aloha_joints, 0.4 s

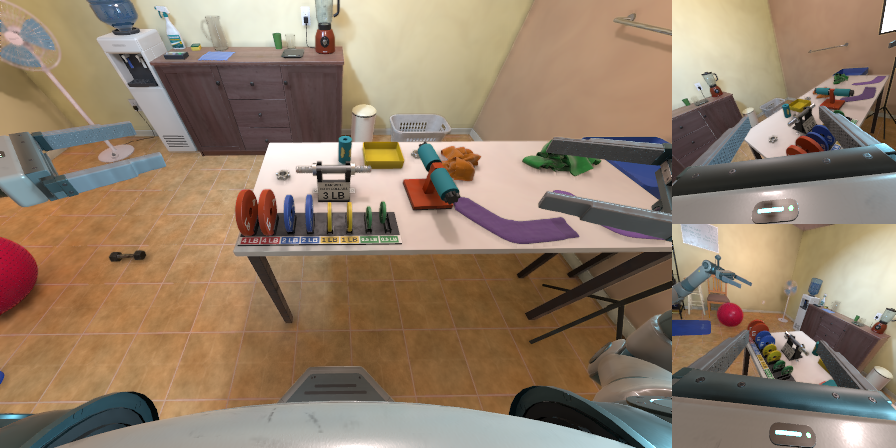R joints 15 43 49 135 -64 88 -14, 402 -335 364, 54 82 -17, 84 -53 9, 128. L joints -1 58 35 131 -78 56 -17, 510 357 349, 72 -67 -16, -69 -72 -6, 128. Torso joints 658. Base. Camera 129 -1 572, 64 -1 -77, -1 -100 0
[-0.016, 1.020, 0.614, 2.287, -1.367, 0.973, -0.291, 1.00, 0.258, 0.742, 0.849, 2.350, -1.110, 1.539, -0.245, 1.00, 0.658, 0.000, 0.000, 0.000]

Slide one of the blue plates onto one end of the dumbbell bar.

[-0.017, 1.019, 0.616, 2.287, -1.366, 0.974, -0.291, 1.00, 0.420, 0.679, 0.844, 2.348, -1.136, 1.677, -0.141, 0.70, 0.658, 0.000, 0.000, 0.000]
